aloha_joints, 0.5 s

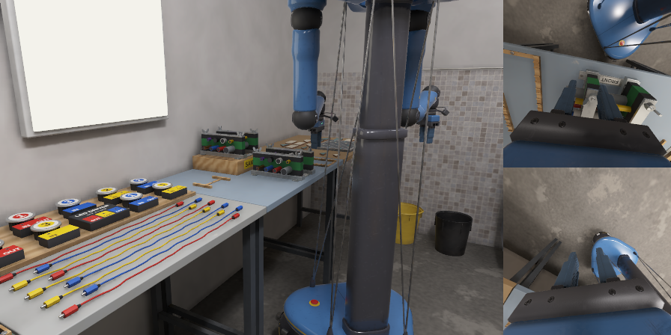R joints 50 -4 115 0 -111 -150, 286 -461 161, 0 0 -100, -98 -17 0, 34. L joints -28 -4 111 0 -107 78, 370 63 140, 0 0 -100, -77 63 0, 41. Torso joints 806. Base. Camera -1318 645 456, 96 -15 -23, -16 -99 -1
[-0.481, -0.068, 1.939, 0.002, -1.866, 1.367, 0.43, 0.872, -0.075, 2.012, 0.001, -1.935, -2.619, 0.37, 0.806, 0.000, 0.000, 0.000]

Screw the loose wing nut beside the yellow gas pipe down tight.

[-0.400, -0.098, 1.938, -0.001, -1.843, 1.286, 0.27, 0.873, -0.075, 2.012, 0.001, -1.935, -2.619, 0.37, 0.806, 0.000, 0.000, 0.000]
